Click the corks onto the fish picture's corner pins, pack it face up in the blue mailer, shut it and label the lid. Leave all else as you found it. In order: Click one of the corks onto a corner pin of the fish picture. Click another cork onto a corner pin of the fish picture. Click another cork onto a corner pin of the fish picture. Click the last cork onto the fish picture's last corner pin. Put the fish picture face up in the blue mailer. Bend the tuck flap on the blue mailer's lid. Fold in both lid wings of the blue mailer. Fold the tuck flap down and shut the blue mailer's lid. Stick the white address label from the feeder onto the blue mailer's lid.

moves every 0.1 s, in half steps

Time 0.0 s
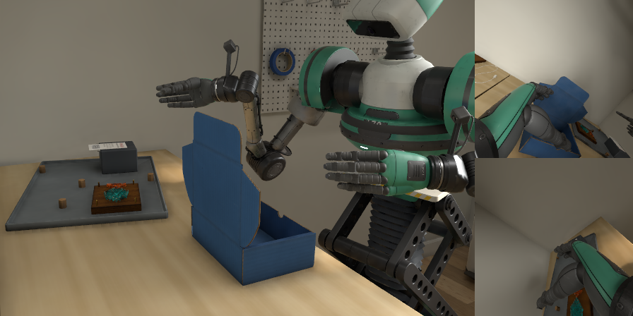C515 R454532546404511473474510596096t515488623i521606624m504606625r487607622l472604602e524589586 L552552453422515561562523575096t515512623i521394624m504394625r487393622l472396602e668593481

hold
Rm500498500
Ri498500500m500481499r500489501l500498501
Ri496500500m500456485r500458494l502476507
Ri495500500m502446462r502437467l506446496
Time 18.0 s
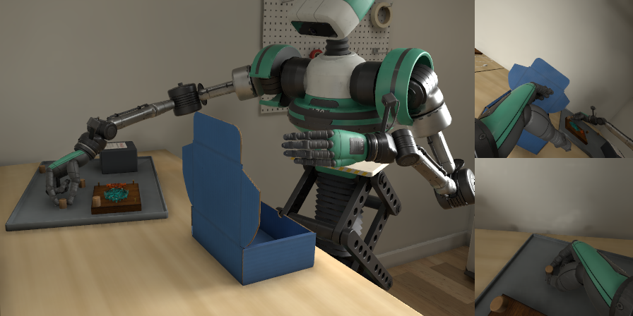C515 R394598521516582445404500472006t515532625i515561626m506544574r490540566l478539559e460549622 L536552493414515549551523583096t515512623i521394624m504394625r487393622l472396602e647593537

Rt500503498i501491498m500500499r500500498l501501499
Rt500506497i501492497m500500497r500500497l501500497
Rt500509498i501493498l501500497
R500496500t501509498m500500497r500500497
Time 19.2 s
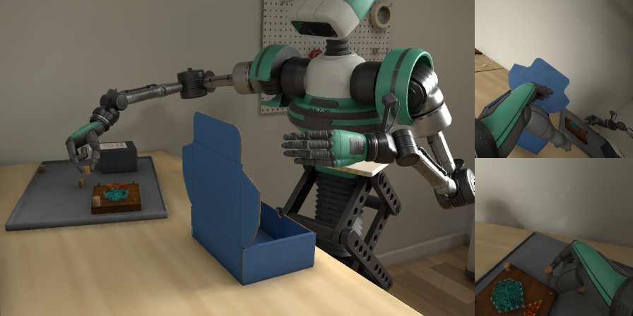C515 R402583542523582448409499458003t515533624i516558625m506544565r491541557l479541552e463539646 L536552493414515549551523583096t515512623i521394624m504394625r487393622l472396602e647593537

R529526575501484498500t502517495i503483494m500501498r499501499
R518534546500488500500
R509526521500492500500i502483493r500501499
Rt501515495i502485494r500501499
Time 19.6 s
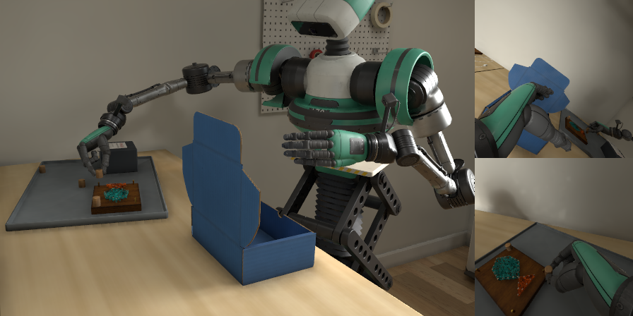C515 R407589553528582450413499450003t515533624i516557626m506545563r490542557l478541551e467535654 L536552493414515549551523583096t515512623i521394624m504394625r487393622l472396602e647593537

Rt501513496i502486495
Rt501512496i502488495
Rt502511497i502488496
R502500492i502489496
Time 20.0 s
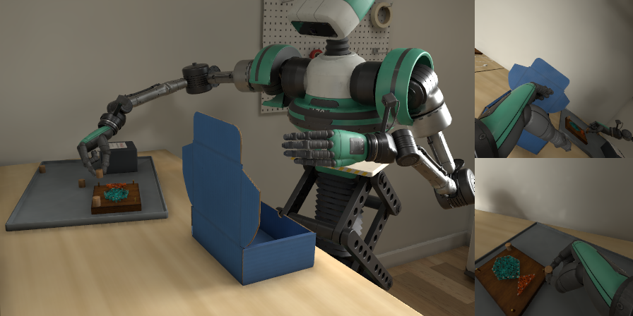C515 R407589553528582450413500450004t515533624i516558626m506545563r490543556l478541551e467535654 L536552493414515549551523583096t515512623i521394624m504394625r487393622l472396602e647593537

R502500483t502515495i503486495
R504500480
R503500481i502485495
R503502486t501515495i501484494
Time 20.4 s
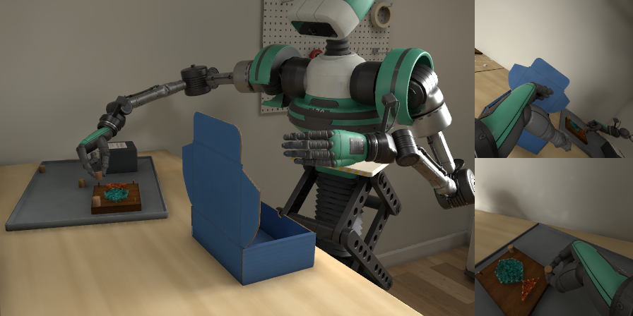C515 R407589549528582450413500450003t516533624i517558626m506545563r490543556l478541551e466536652 L536552493414515549551523583096t515512623i521394624m504394625r487393622l472396602e647593537

R501504494
R501506498
R500506500t501513496i502486495
R500508500
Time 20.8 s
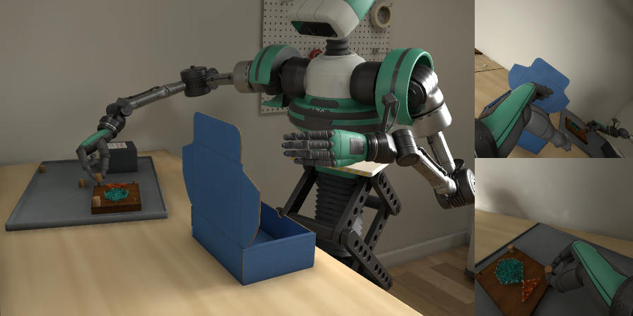C515 R407590548528582450413500450003t515533624i516558626m506545563r490543556l478541551e466537651 L536552493414515549551523583096t515512623i521394624m504394625r487393622l472396602e647593537

R500508500t501512496i502487495
R500506500
Rt501512497i502487496
Rt502515496i503485495
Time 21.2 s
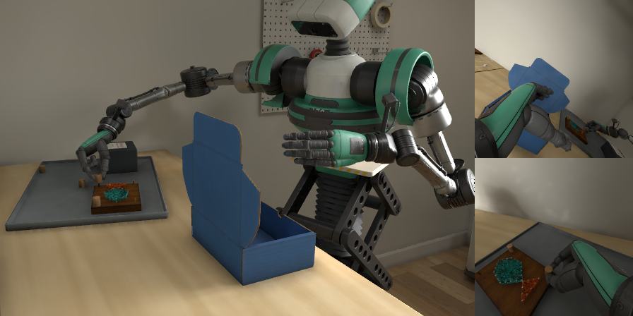C515 R407591548528582450413499450004t516533624i516558626m506545562r490543556l478541551e466537651 L536552493414515549551523583096t515512623i521394624m504394625r487393622l472396602e647593537

R503502499t502517495i503483494
Rt501514495i502485494
Rt501510497i501489496
R500496500t500507498i501491497
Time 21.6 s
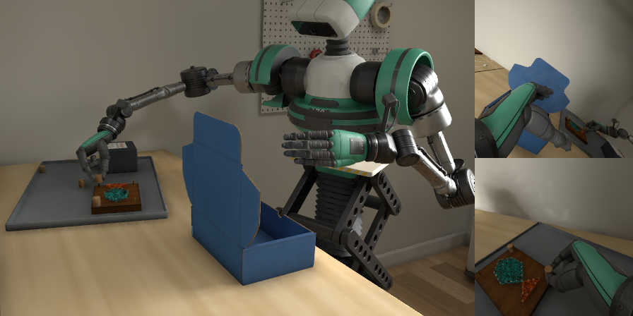C515 R407591548528582450413499450004t516533624i516558626m506545563r490543556l478541551e466537651 L536552493414515549551523583096t515512623i521394624m504394625r487393622l472396602e647593537

R502488501
R503488499t501509498
R504492500t501510497
R504502502
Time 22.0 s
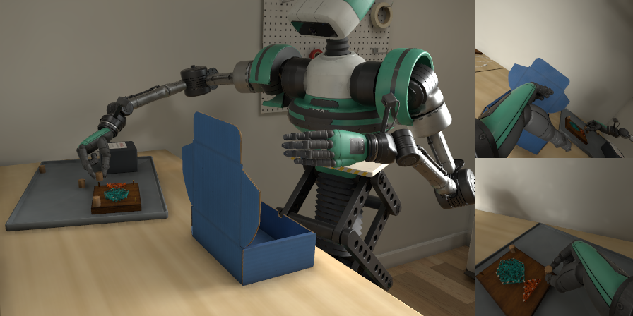C515 R408589548528582450413500450004t516533624i516558626m506545563r490543556l478541551e466537651 L536552493414515549551523583096t515512623i521394624m504394625r487393622l472396602e647593537

R502508501t501509497
R500512500
R500512500
Rt501512497i502488496
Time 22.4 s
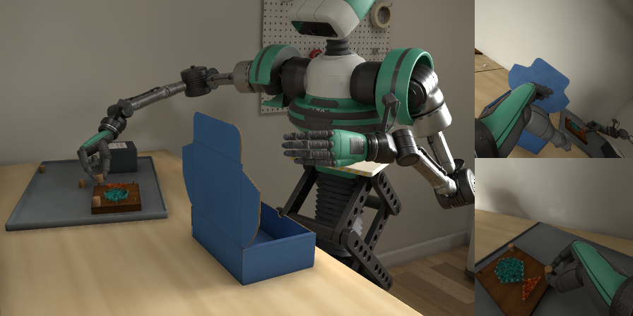C515 R408591549528582450413499450004t516533624i516558626m506545563r490543556l478541551e466537651 L536552493414515549551523583096t515512623i521394624m504394625r487393622l472396602e647593537

Rt500515496i502486495
Rt501516495i503484494
Rt500514495i502485494
Rt500512496i502488495
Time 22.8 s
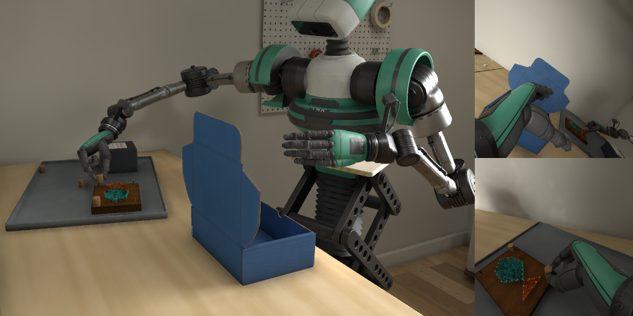C515 R408591549528582450413499450003t516533624i516557625m506545563r490543556l478541551e466537651 L536552493414515549551523583096t515512623i521394624m504394625r487393622l472396602e647593537

R501498498t500511496i502489496
R500490500t500515495i502487495
R497490501t501517494i503484494
R495494502t501518494i503483494
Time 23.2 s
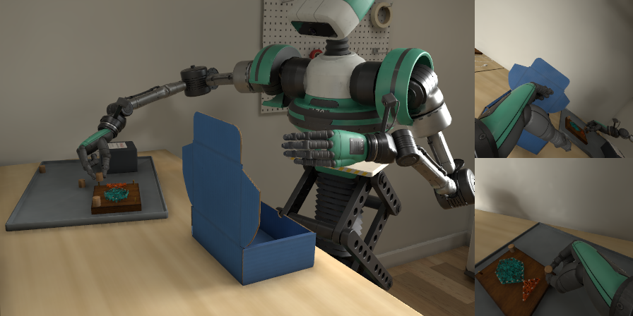C515 R408590549528582450413500450003t515533624i516557625m506545563r490543556l478541551e466537651 L536552493414515549551523583096t515512623i521394624m504394625r487393622l472396602e647593537

R496502500
R498508499
R500512500t502516495
R500512500t502514496i502485494
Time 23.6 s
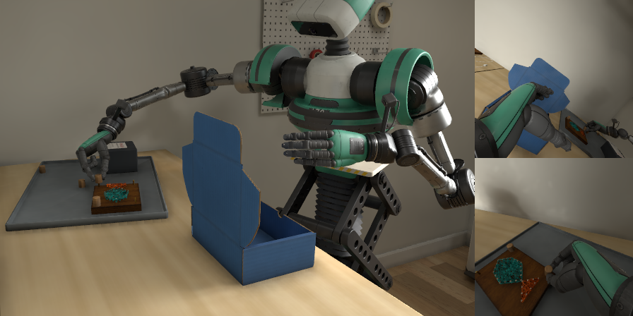C515 R407592549528582450413500450003t515534624i516557626m506545563r490543556l478541551e466537651 L536552493414515549551523583096t515512623i521394624m504394625r487393622l472396602e647593537

Rt502512496i502486495
Rt501511497i502488496
Rt501511497i502489496
Rt501510497
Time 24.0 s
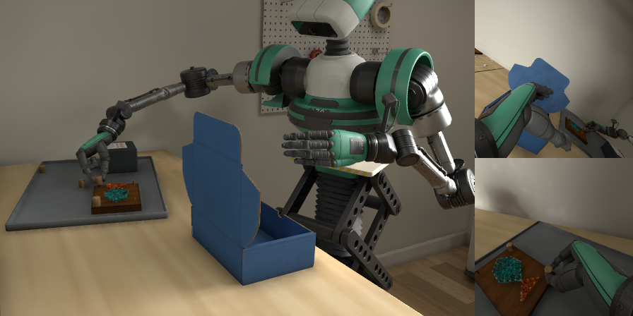C515 R407592549528582450413500450003t515533624i516557626m506545563r490543556l478541551e466538651 L536552493414515549551523583096t515512623i521394624m504394625r487393622l472396602e647593537

Rt501509498i502490497
hold
R502502501t500505499i500495499
R502508501t500500499i499500500
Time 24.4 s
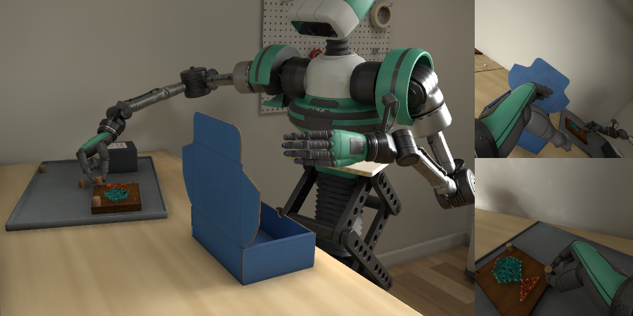C515 R407592549528582450413500450004t515533625i516558626m506545563r490543556l478541551e466538651 L536552493414515549551523583096t515512623i521394624m504394625r487393622l472396602e647593537

R500510500t500499500i500500499
R500508500t500498500i500501499
R500494500t500498500i500502499
R500478500t500497500i499503500
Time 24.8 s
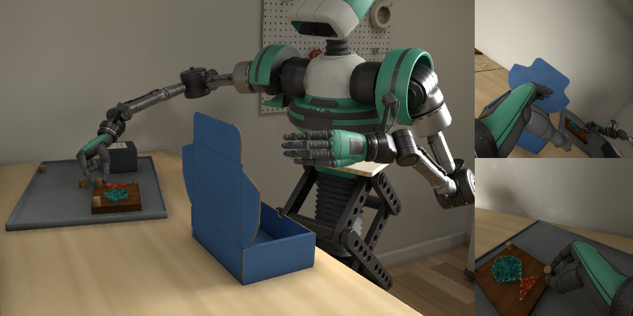C515 R407594549528582450413500450007t515531624i516560625m506545563r490543556l478541551e466538651 L536552493414515549551523583096t515512623i521394624m504394625r487393622l472396602e647593537

R505470503t500494500i499508500m500498503r500500503l500499502
R513476505t500496500m500499504r500499504l500498505
R519484506t500498500m500499507r500497504l500499504
R524492506r500498505
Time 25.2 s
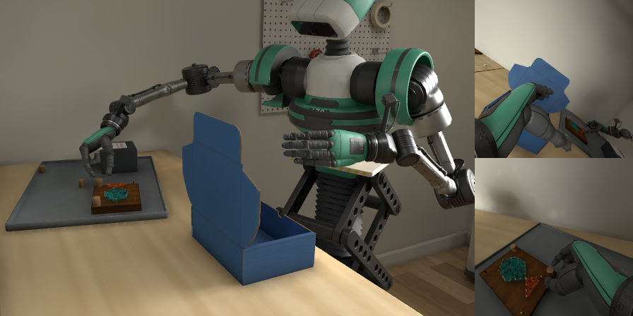C515 R410588550528582450413499450015t515526624i515568625m506544568r490540561l478540555e467535653 L536552493414515549551523583096t515512623i521394624m504394625r487393622l472396602e647593537

R522504505m500500503r500499505l501500502
R513514505m500500502r500501503
R505520503i500499500m500500502r500500502l500500502
R502528501m500500502r500500502l500500502
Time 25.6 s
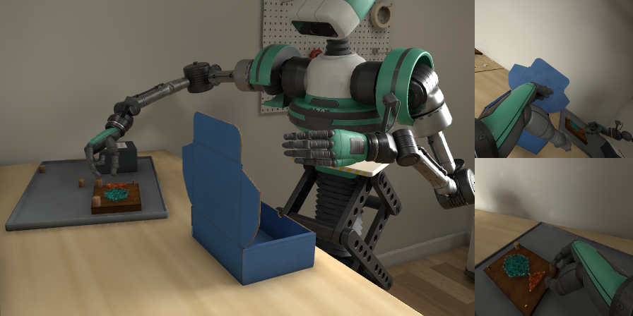C515 R412589550528582449413498450014t515526624i516567625m506543571r490540565l478540557e468534655 L536552493414515549551523583096t515512623i521394624m504394625r487393622l472396602e647593537

R502538501m500500502
R504548502m500500502
R504552502i498503501m500500502
Ri497505502l501499501
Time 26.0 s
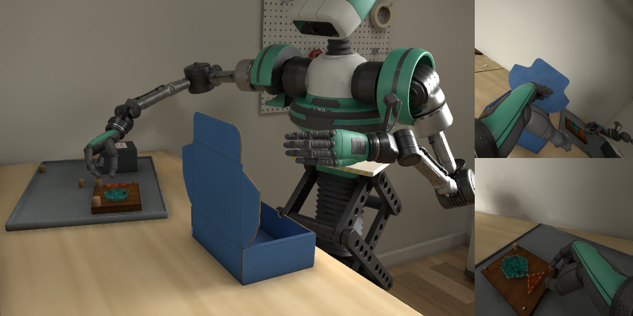C515 R412590550525581447413495451013t515526624i517563624m506543573r490540566l478540559e468535655 L537552493414514549551523583096t515512623i521394624m504394625r487393622l472396602e647593537

Ri497506502
Ri496507502
Ri496509503
R506536501t500497500i495513502
R504516502i494514502
R496500503507504492500t500498500i494515502
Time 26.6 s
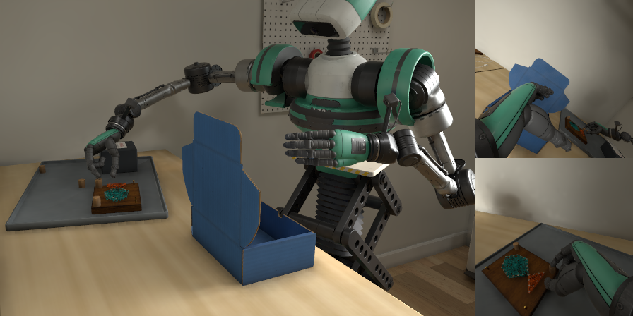C515 R412590550526581448413497450016t515524624i516566625m506543574r490540566l479539560e468534655 L537552493414514549551523583096t515512623i521394624m504394625r487393622l472396602e647593537

R487486507506514494500i495514502
R483484514505526496500i496513501
R486486517501534498500i500497499
R491496520500536500500i502492499
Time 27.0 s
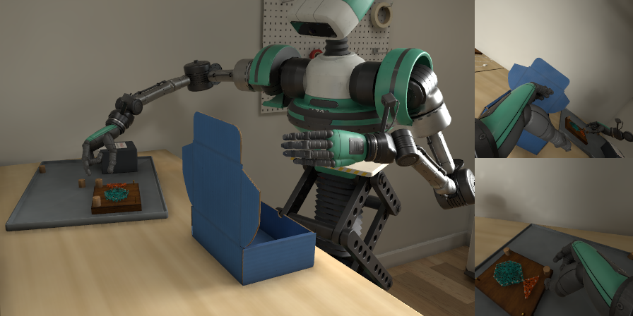C515 R409587552520582446406500465023t515523624i513579627m506543574r490540566l479539560e469532657 L536552493414515549551523583096t515512623i521394624m504394625r487393622l472396602e647593537

R488500521500538500500i502492499
R487502520500538500500
R487504520500538500500
R487504520500538500500
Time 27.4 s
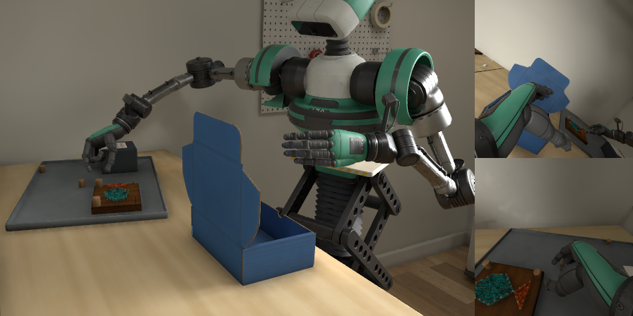C515 R406588557505582443400500491019t515523624i515571626m506543574r490540566l479539560e470530659 L536552493414515549551523583096t515512623i521394624m504394625r487393622l472396602e647593537

R488502518500540500500
R488500518500540500500
R488502518500538500500
R488502518500538500500
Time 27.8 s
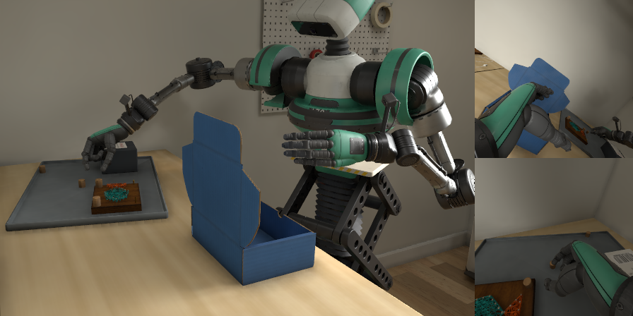C515 R403588560491582443401500516019t515523624i515571626m506543574r490540566l479539560e470531658 L536552493414515549551523583096t515512623i521394624m504394625r487393622l472396602e647593537

R488502518500538500500
R489502517500534500500
R491502513500526500500
R493502508500518500500
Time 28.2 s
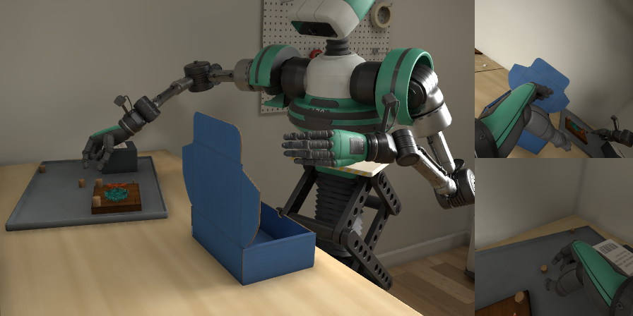C515 R400588564476582447409500542019t515523624i515571626m506543574r490540566l479539560e468533656 L536552493414515549551523583096t515512623i521394624m504394625r487393622l472396602e647593537

R498500504
hold
hold
hold
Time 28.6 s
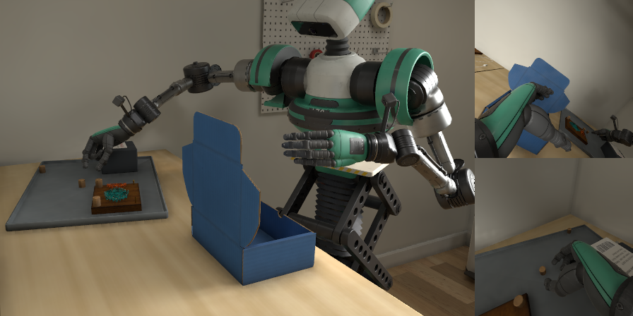C515 R400588565474582448411500545019t515523624i515571626m506543574r490540566l479539560e468534655 L536552493414515549551523583096t515512623i521394624m504394625r487393622l472396602e647593537

R490510492
R482520483e487514474
R474530477503500499500
R472532476t500502500i500496500
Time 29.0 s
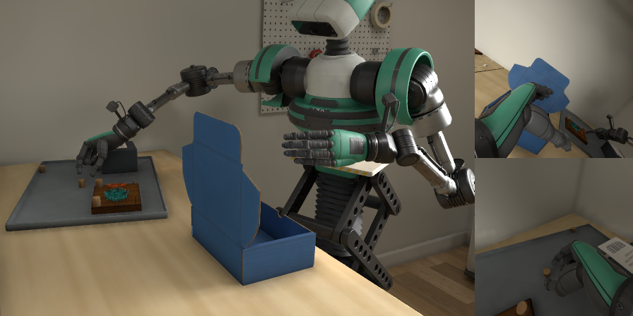C515 R395593561474582449411500545019t515523624i515571626m506543574r490540566l479539560e466537651 L536552493414515549551523583096t515512623i521394624m504394625r487393622l472396602e647593537

R484538484t500508500i500491500
R494532494t500511500i500488500
R500520500t500502499i500497499
Rt501508498i501491497m500500499r500500498l500500499
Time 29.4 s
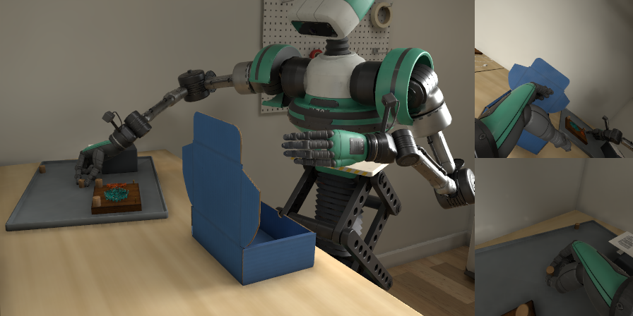C515 R394599560474582449411500545007t515530624i515562625m506543574r490540566l479539560e465540648 L536552493414515549551523583096t515512623i521394624m504394625r487393622l472396602e647593537

R500500500t501514496i502486495m500500497r500500497l500500497
Rt501515496i502486496r500500497l501500497
Rm500500497r500500497
Rm500500497r500500497l501501497
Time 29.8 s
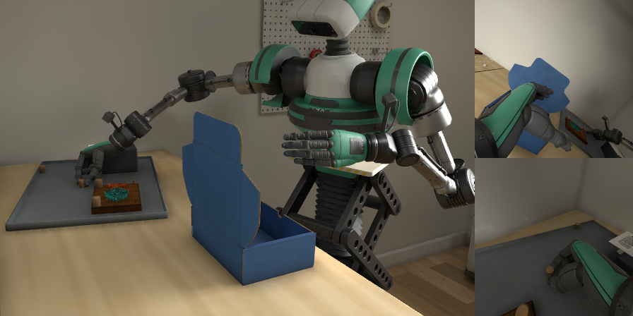C515 R394599560474582449411500545004t515533624i516559625m507544571r490540563l479539557e465540648 L536552493414515549551523583096t515512623i521394624m504394625r487393622l472396602e647593537

R500496500t501509497i501491497m500500497r500500497
R504478497500498500500t501506498i501494498m500500497r500500497l500500498
R507454495500496500500m500500497r500500497l500500498
R516426488500488500500m500500497
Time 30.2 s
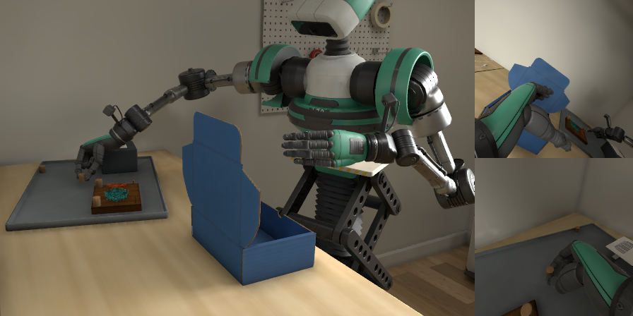C515 R395594559475582449410500544005t515532624i516560625m507544567r490540559l479539554e465539649 L536552493414515549551523583096t515512623i521394624m504394625r487393622l472396602e647593537

R524408481500480500500m500500497r500501498l500501499
R536406472500474500500
R545420463500470500500i501493498m500501498l500501499
R552446456498466499500t501506499i501494498r499501499l500501499
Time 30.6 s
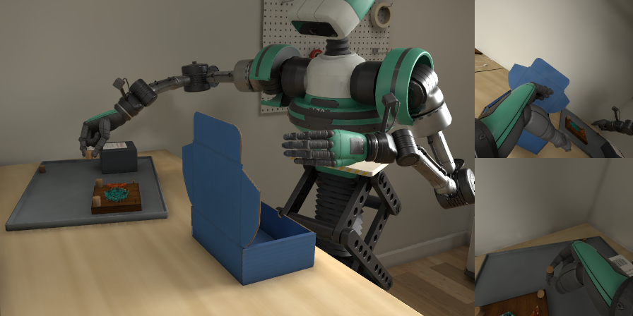C515 R403574552485582445403500525005t515532624i516560625m507544564r490541558l479541552e466534652 L536552493414515549551523583096t515512623i521394624m504394625r487393622l472396602e647593537

R557468451498462499500t501508498i501492497
R563488448500462500500t501507498i501493498r500501499
R569496445500462500500i501494498r500502499
R571500441498462499500
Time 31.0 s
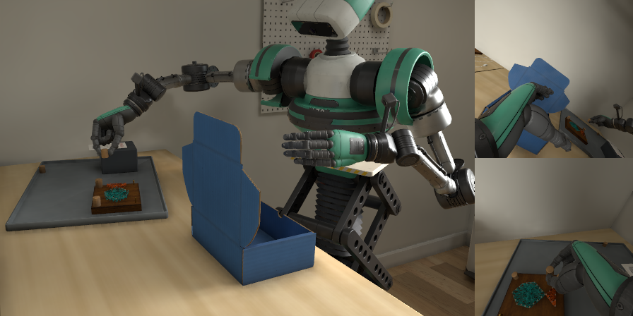C515 R418572541501582443400500498005t515532624i516560625m507545563r490542556l478541552e466534652 L536552493414515549551523583096t515512623i521394624m504394625r487393622l472396602e647593537

R569502442498460499500
R566512447498462499500t501506499
R561526451500462500500
R555552455500464500500
